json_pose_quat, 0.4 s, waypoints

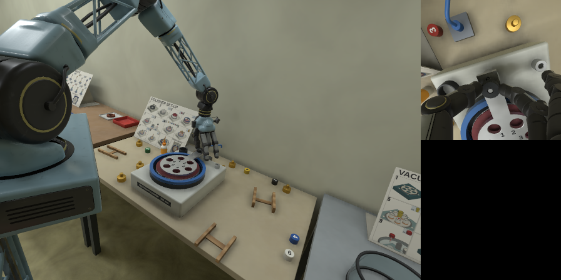R 666 356 151, 1 0 -100, 9 -100 0, 26, tips 0 -27 176, 30 96 176, 0 23 177, -30 97 176. Base. Camera 162 -456 630, 52 75 -41, 85 -51 13
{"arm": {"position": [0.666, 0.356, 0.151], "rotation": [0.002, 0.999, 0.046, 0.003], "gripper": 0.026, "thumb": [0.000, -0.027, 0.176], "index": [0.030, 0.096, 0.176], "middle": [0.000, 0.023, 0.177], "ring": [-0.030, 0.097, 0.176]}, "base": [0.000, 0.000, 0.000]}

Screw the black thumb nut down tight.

{"arm": {"position": [0.664, 0.356, 0.152], "rotation": [0.004, 1.000, -0.005, 0.003], "gripper": 0.011, "thumb": [0.000, -0.004, 0.167], "index": [0.030, 0.095, 0.176], "middle": [0.000, -0.009, 0.163], "ring": [-0.030, 0.095, 0.176]}}
